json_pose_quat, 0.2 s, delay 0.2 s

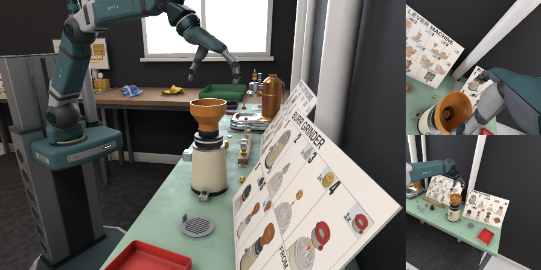R 677 132 1122, 0 0 -100, 98 19 0, 96, tips 17 -21 118, 21 114 119, 4 116 119. Base. Camera 1123 -459 1225, -60 73 -33, 78 63 -2
{"arm": {"position": [0.677, 0.132, 1.122], "rotation": [0.001, -0.637, -0.771, 0.002], "gripper": 0.096, "thumb": [0.017, -0.021, 0.118], "index": [0.021, 0.114, 0.119], "middle": [0.004, 0.116, 0.119]}, "base": [0.000, 0.000, 0.000]}

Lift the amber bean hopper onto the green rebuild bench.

{"arm": {"position": [0.674, 0.132, 1.116], "rotation": [0.000, -0.638, -0.770, 0.002], "thumb": [0.016, -0.022, 0.117], "index": [0.021, 0.115, 0.119]}}
